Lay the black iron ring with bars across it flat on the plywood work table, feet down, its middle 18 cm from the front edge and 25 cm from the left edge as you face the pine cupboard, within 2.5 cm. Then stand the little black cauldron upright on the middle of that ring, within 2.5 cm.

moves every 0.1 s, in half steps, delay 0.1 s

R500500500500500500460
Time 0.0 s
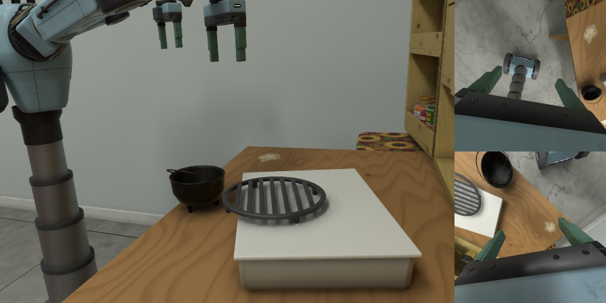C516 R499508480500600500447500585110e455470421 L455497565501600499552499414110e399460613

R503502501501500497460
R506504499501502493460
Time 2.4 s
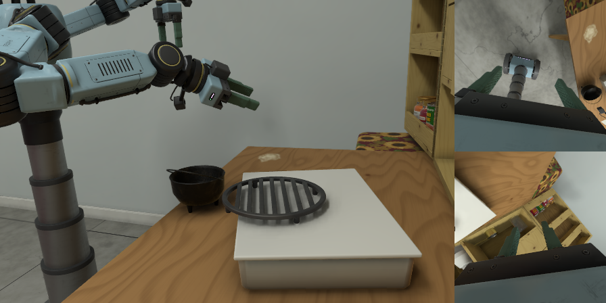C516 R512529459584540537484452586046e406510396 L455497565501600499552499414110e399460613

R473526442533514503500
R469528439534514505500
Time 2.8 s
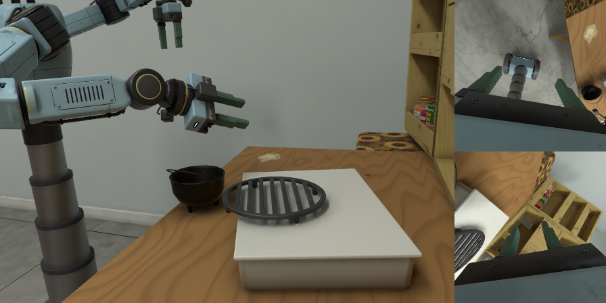C516 R505535446587532538494430571046e390513396 L455497565501600499552499414110e399459613

R465526437533516508500
R464528433533516508500
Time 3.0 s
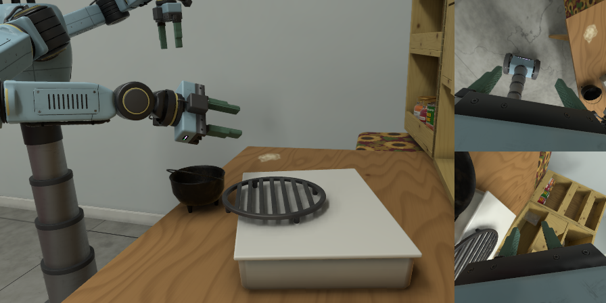C516 R502538439588530537501421562046e385509396 L455497565501600499552499414110e399459613

R463528431531518509500
R463526431531518509500
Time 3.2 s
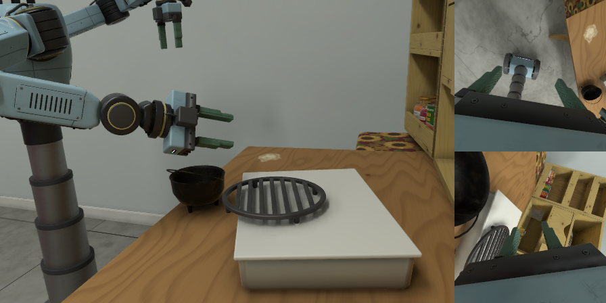C516 R498541431589528535507414551046e382500394 L455497565501600499552499414110e399459613

R462526430531518509500
R460528431532518510500
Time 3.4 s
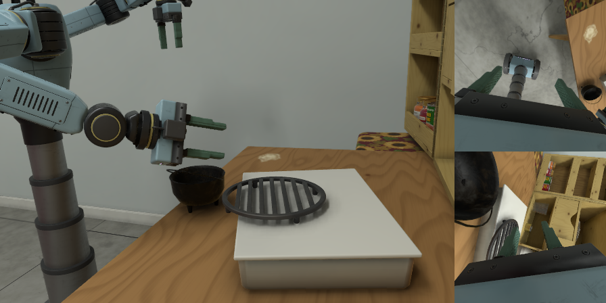C516 R494544424591527532513409540046e382490392 L455497565501600499552499414110e399459613

R461526432530520510500
R463524436527518509500
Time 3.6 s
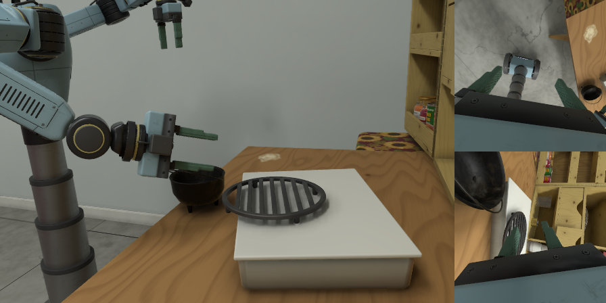C516 R489547416592527529519406527046e383483392 L455497565501600499552499414110e399459613

R467522445523516506500
R476518458518512504500
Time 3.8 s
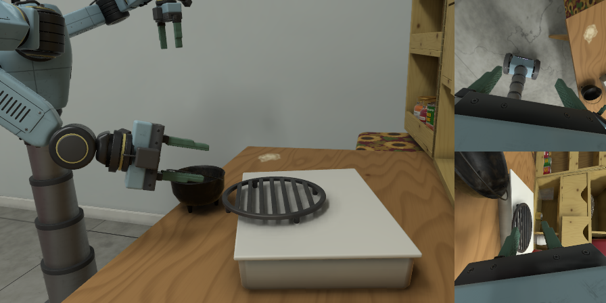C516 R485549409593528526524404516046e382481392 L455497565501600499552499414110e399459613

R485510472513508503500
R489506483508506503500
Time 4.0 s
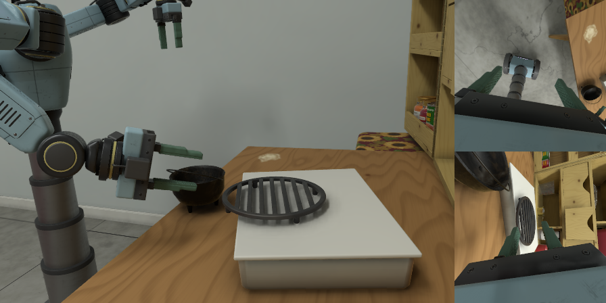C516 R483551405593527524526404509046e382480392 L455497565501600499552499414110e399459613

R495504489
hold
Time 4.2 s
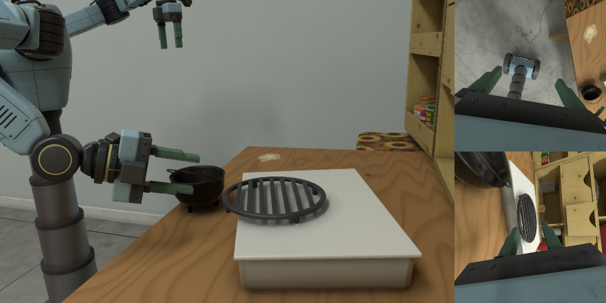C516 R482552404594527522527404506046e382479392 L455497565501600499552499414110e399459613

hold
R501502502
R508510503
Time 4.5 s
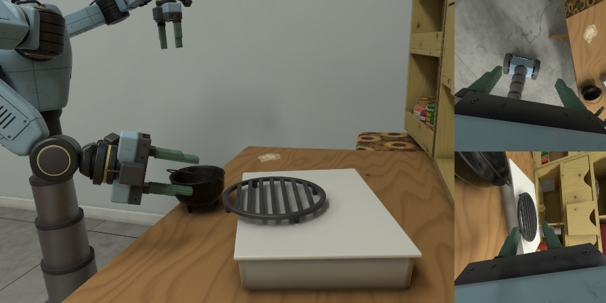C516 R482552403594527522527404507046e382479392 L455497565501600499552499414110e399459613

R518520504
R531532509e522538495
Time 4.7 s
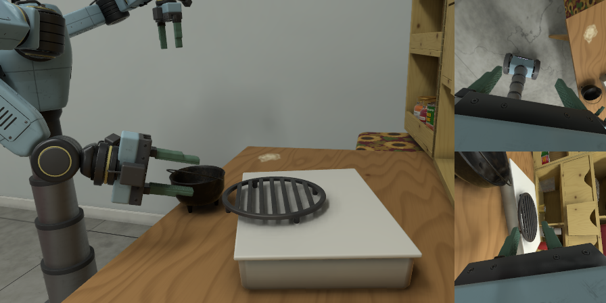C516 R482553403594527522527404507046e383480392 L455497565501600499552499414110e399459613

R539540511e530548498
R541534510e530540498
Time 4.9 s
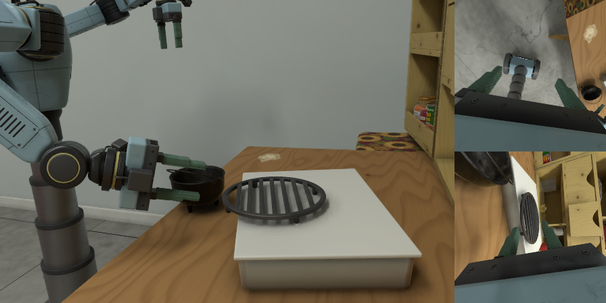C516 R486556404594527523526404507046e386484392 L455497565501600499552499414110e399460613

R539524509
R536516509
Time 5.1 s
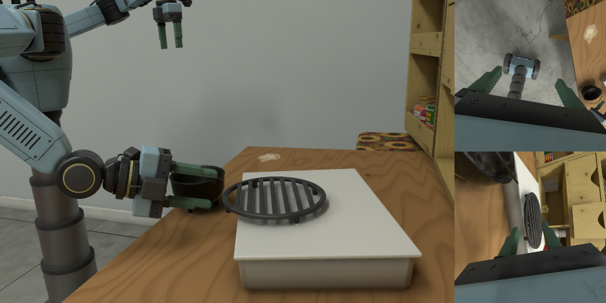C516 R490560405594527523526404507046e389489392 L455497565501600499552499414110e399460613

R533512508
R523508506
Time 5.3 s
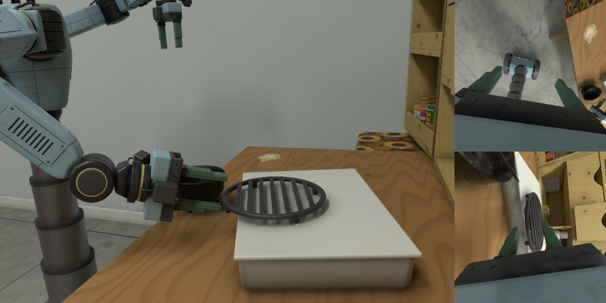C516 R494562406594527523526404507046e393491392 L455497565501600499552499414110e399460613

R513504504501500502460
R504500500500500500460
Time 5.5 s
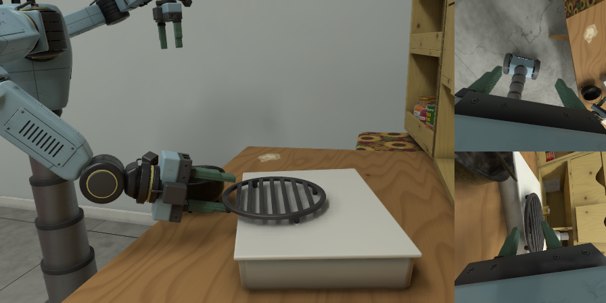C516 R497563407594527523526404507046e395493392 L455497565501600499552499414110e399460613

R502496499500500500460
R500492500500500500468
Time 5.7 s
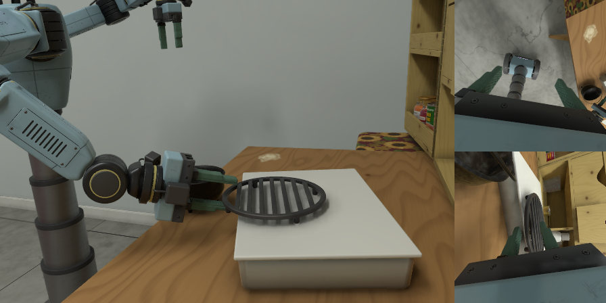C516 R498563407593528523527404506032e396493392 L455497565501600499552499414110e399460613

R501488502
R498496501
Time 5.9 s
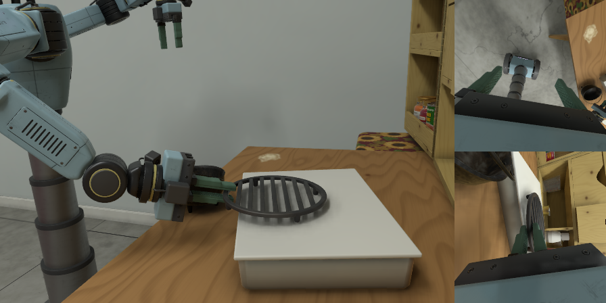C516 R498562407594527523526404506012e395492392 L455497565501600499552499414110e399460613

R497502499
hold
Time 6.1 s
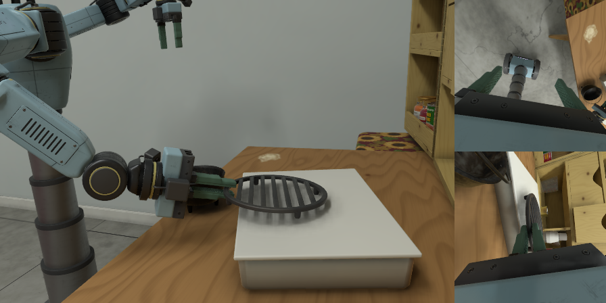C516 R498561408594526523525403506010e395492392 L455497565501600499552499414110e399460613

hold
hold
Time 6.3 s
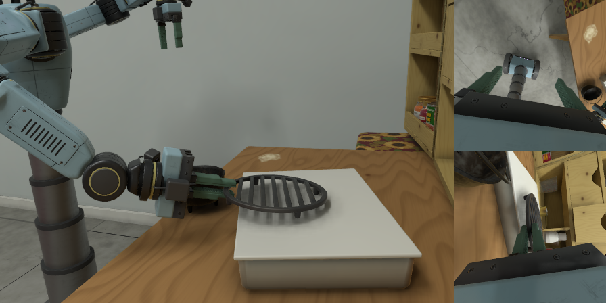C516 R498561407594525523524403506010e395492392 L455497565501600499552499414110e399460613

hold
R498492501498502505500
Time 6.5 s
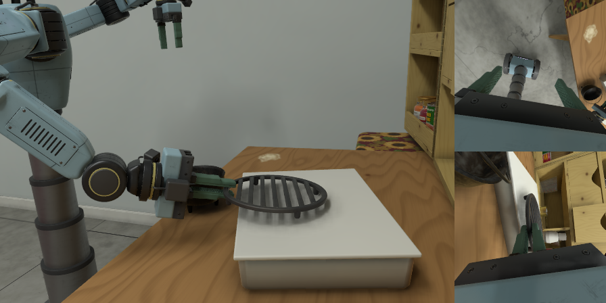C516 R498561407594525523524403506010e395493392 L455497565501600499552499414110e399460613

R499476503
R500452504498504505500
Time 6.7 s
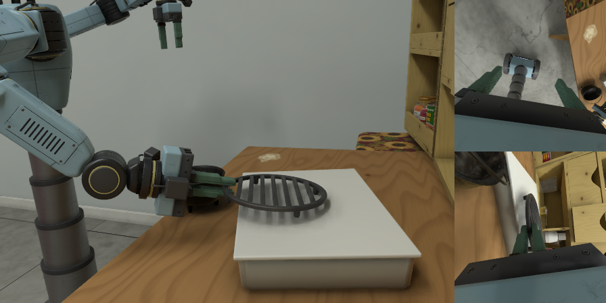C516 R498559408594525522525403506009e394492392 L455497565501600499552499414110e399460613

R503436510500506504500
R506436515500508504500e445510506
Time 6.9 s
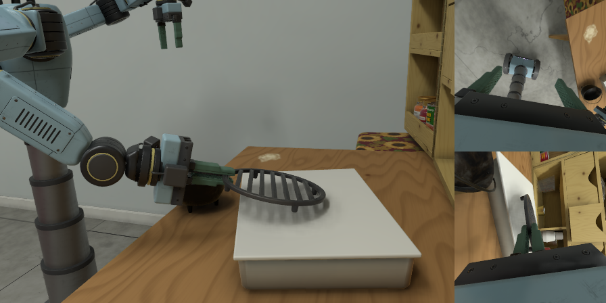C516 R498553408594526520526404506007e391490392 L455497565501600499552499414110e399460613

R512438523498506501500e452522507
R512442537499504498500e497480499
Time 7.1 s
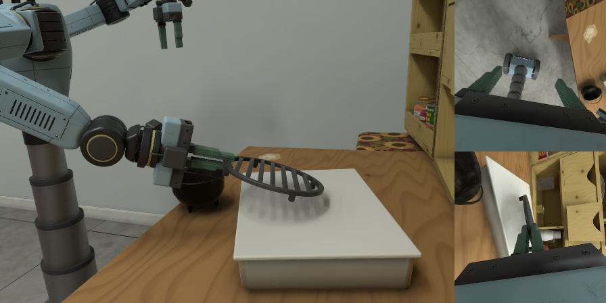C516 R499547410594529517529404505007e385491392 L455497565500600499552499414110e399459613

R515458555499506498500e550432492 Le500502500
R519476569499506498500e579422496
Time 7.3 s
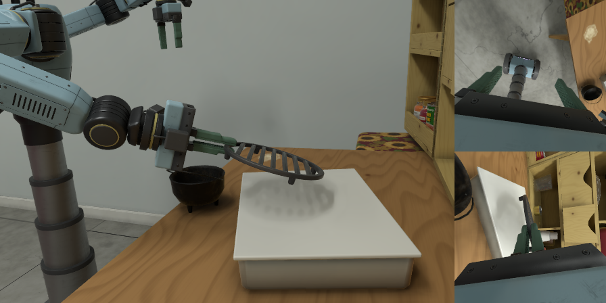C516 R500541414594530516529405504007e384489392 L455497565501600499552499414110e399460613

R523490580500506500500e592452505
R527498592500506500500e597480509
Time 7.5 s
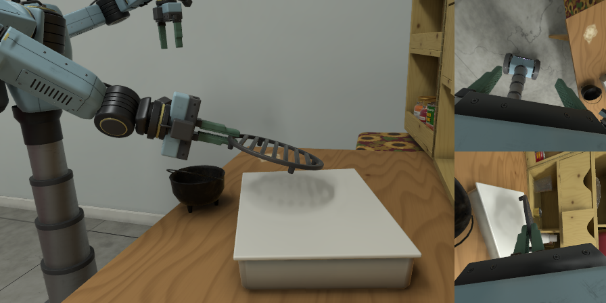C516 R502540422594531513531405504007e393479392 L455497565500600499552499414110e399460613

R526506599499506503500e594508513
R528506603499506503500
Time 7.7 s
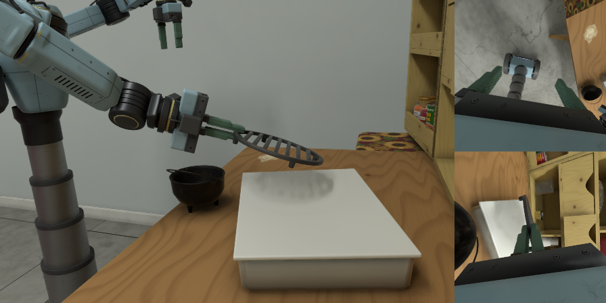C516 R505541433594533510533406503007e404475392 L455497565501600499552499414110e399460613

R528506603500506500500
R526506604499504498500
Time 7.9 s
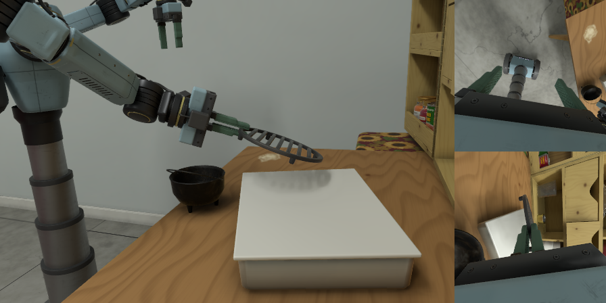C516 R508543444593536507536407502007e415477394 L455497565501600499552499414110e399460613

R525506602500504500500
R527508601500506500500
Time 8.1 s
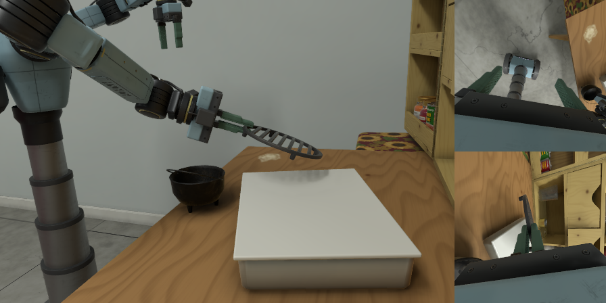C516 R511544455593537505537407501007e425482397 L455497565501600499552499414110e399460613

R528512598498506501500
R524518595498506501500
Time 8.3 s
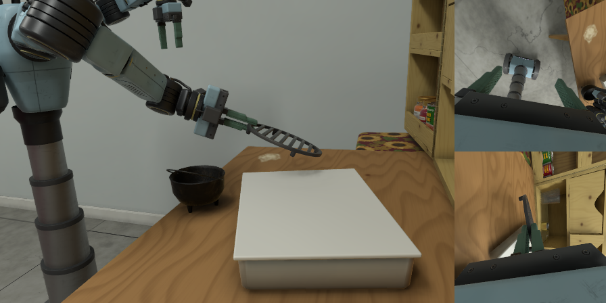C516 R513545466592538502538408500007e436487403 L455497565501600499552499414110e399460613

R522520587500506500500
R520524578499506498500e572532575
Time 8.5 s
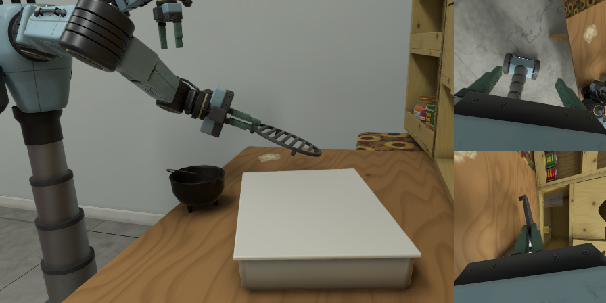C516 R516548477592540499540408499007e446492410 L455497565501600499552499414110e399460613

R516522566499506498500
R513518552499504498500
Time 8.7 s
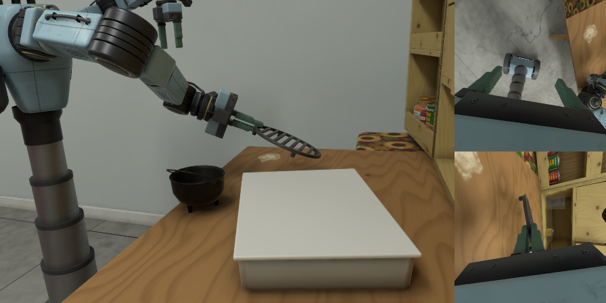C516 R518551485591541497541409498007e454495418 L455497565501600499552499414110e399460613

R507514532
R503506514499500498500
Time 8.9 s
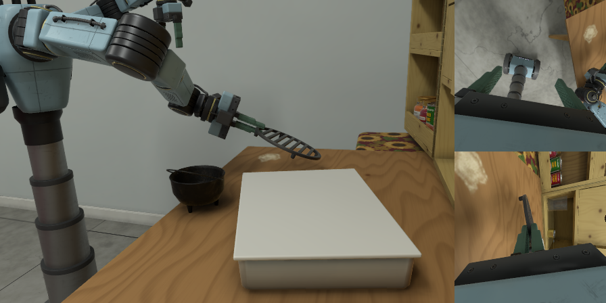C516 R520553490591542496542409497007e459498425 L455497565501600499552499414110e399460613

R500500504
hold
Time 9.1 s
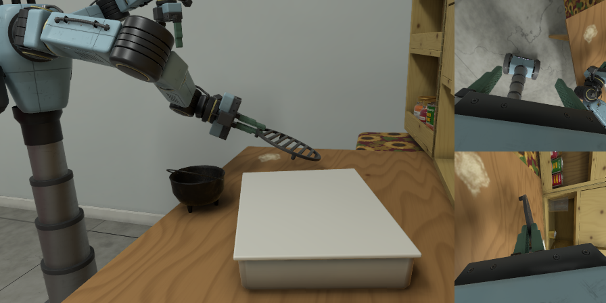C516 R520554491590542496542409497007e460498426 L455497565501600499552499414110e399460613

R498496501498502496500
hold
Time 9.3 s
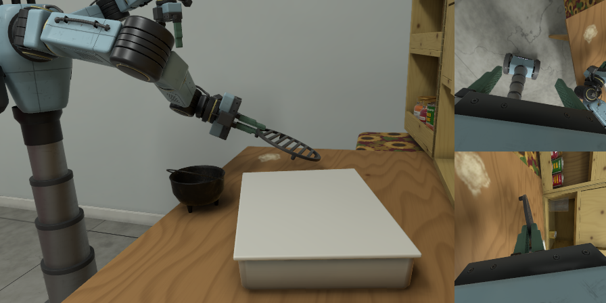C516 R520554491590542496542409497007e460498427 L455497565501600499552499414110e399460613

R500496500
R500496500498500496500
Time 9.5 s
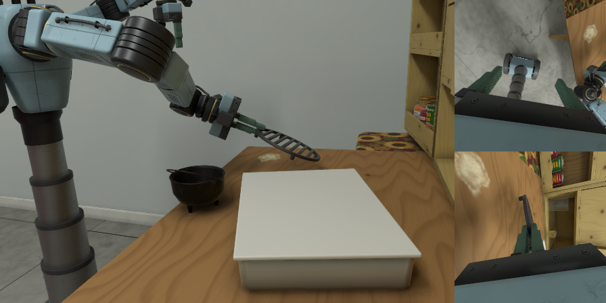C516 R520554491590542495542409497007e461499427 L455497565501600499552499414110e399460613

R501502502
R500512504
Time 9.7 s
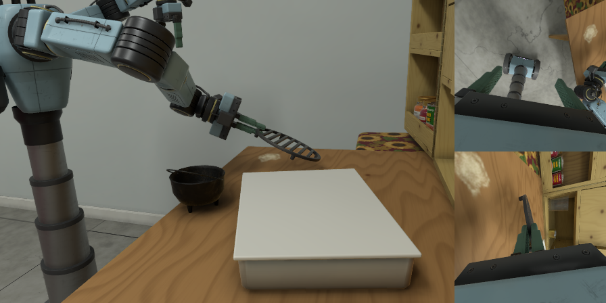C516 R520554491590542495542409497007e461499427 L455497565501600499552499414110e399460613

R499522507
R497530508500500500540
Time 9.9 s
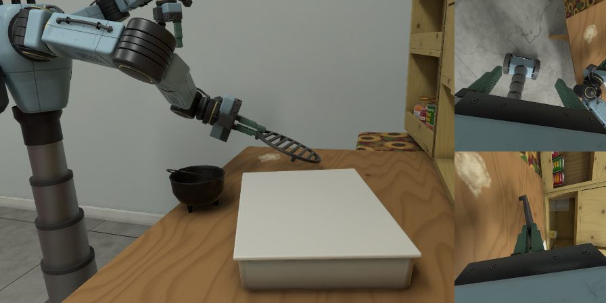C516 R520556492590542495542409497007e461499428 L455497565501600499552499414110e399460613

R497530508498500501540
R497532508497500499536
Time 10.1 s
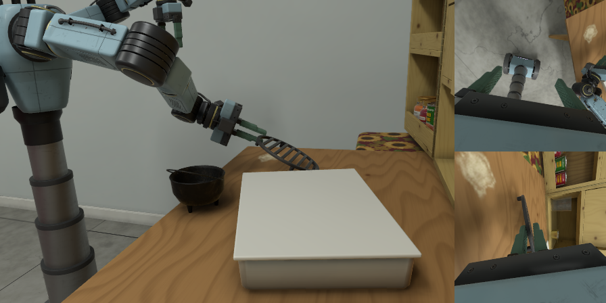C516 R520560493590543495543410497021e462501429 L455497565501600499552499414110e399460613

R498530505500500500500
R496526502500500504500
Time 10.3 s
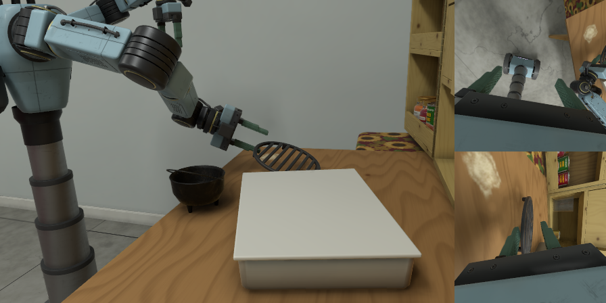C516 R520563494590543494543410497049e463503432 L455497565501600499552499414110e399460613

R493522499500500509500
R493522499500500509500
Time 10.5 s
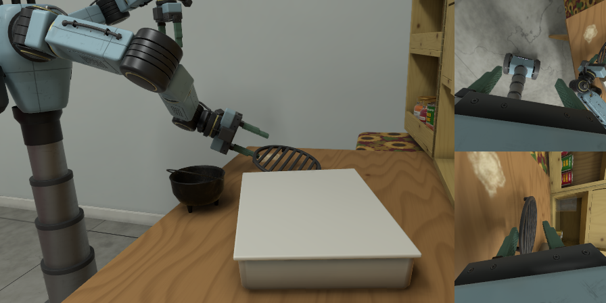C516 R520566494589545494545411497050e463504432 L455497565501600499552499414110e399460613

R494522501500500509500
R494522501500500509500
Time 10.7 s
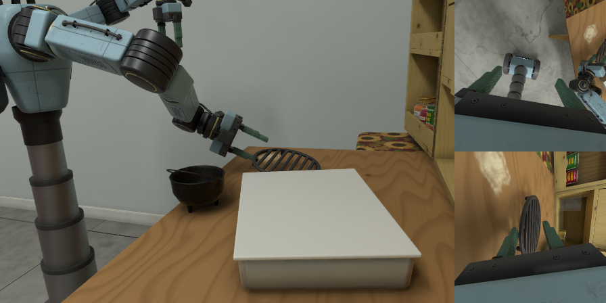C516 R519568494588548495548412497050e463504433 L455497565501600499552499414110e399460613

R488516499501500511500
R482510500500500513500
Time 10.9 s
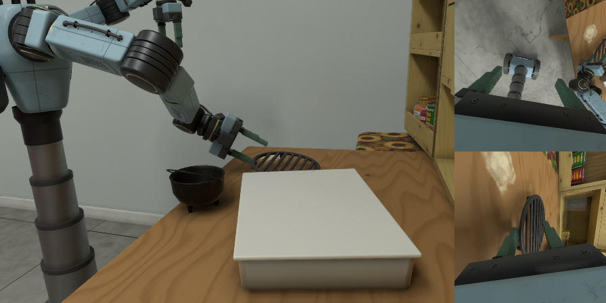C516 R518571494586551495551414497050e463505433 L455497565501600499552499414110e399460613

R474506502500500518500
R466504504503500523500
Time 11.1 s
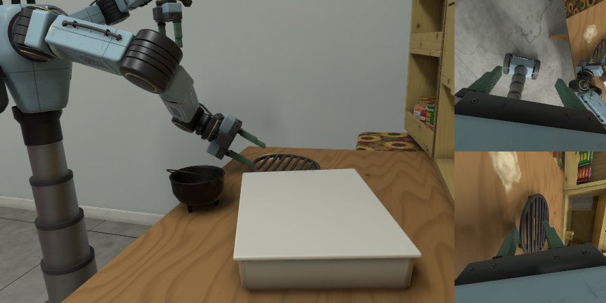C516 R516572494583556495556417497050e463504432 L455497565501600499552499414110e399460613

R468502503503500523500
R473504500501500520500
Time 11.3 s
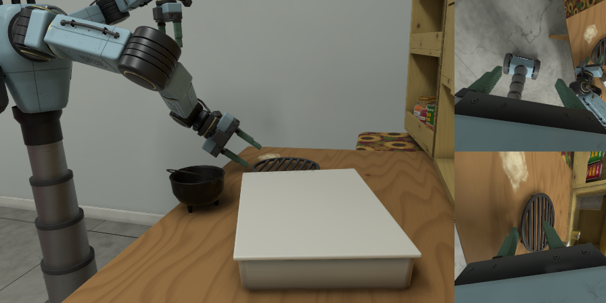C516 R512572494577563496563422496050e462503431 L455497565501600499552499414110e399460613

R482504500500500513500
hold
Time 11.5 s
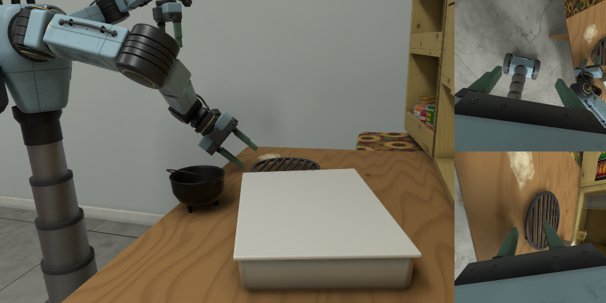C516 R509573494573568496568427496050e462502430 L455497565501600499552499414110e399460613

R498500501499500503500
hold
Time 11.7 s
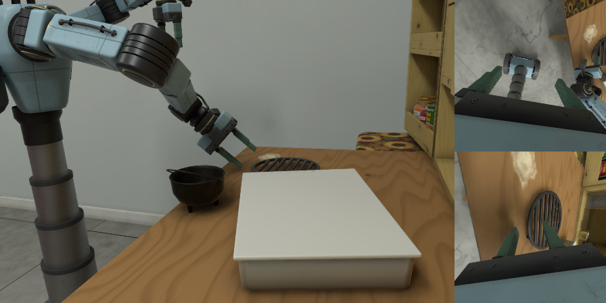C516 R509573494572569496569428496050e462502430 L455497565501600499552499414110e399460613

R500500500
hold
R498500501500500500492
R497492499501502502500
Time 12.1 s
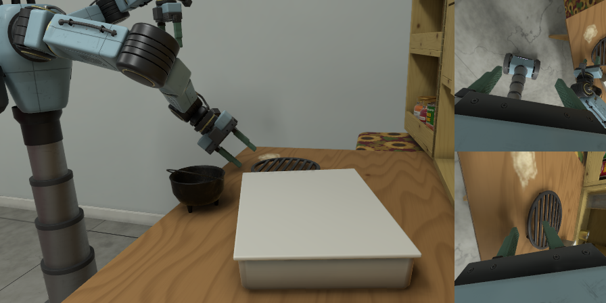C516 R509573494572570495569428496050e462502430 L455497565501600499552499414110e399460613

R495478496504506503500
R493452490505514506500
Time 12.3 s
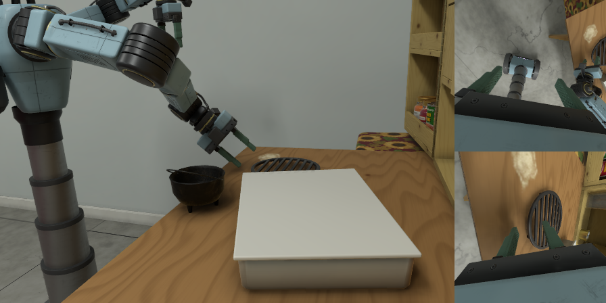C516 R508572494571570495570429495050e462501430 L455497565501600499552499414110e399460613

R488428486508522512500
R483420480510526515500
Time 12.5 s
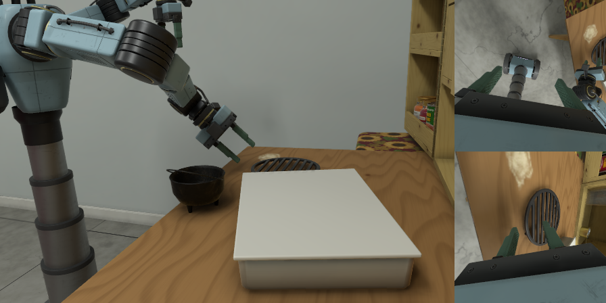C516 R508567493570571493571430490044e461499428 L455497565501600499552499414110e399460613

R477424473511530517500
R472436467512532519500
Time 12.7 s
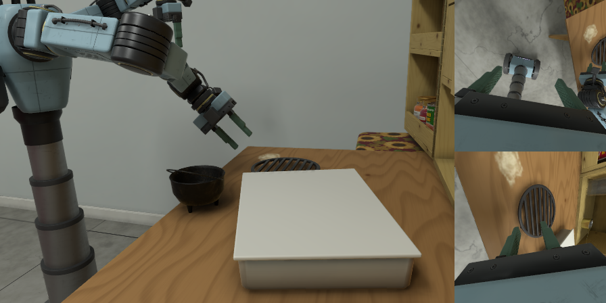C516 R506558491565576490573435481042e460496426 L455497565501600499552499414110e399460613

R468450465512532519500
R466464459512532519500
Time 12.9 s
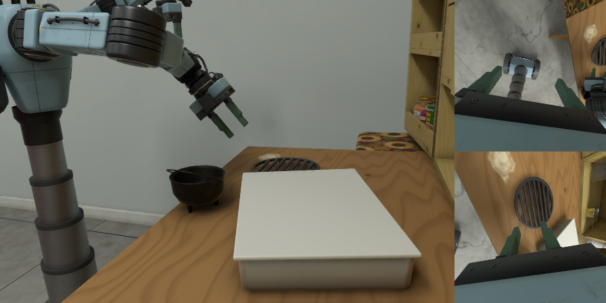C516 R503551488558581486575441469042e459492423 L455497565501600499552499414110e399460613

R462476457512532519500
R459484456512530519500
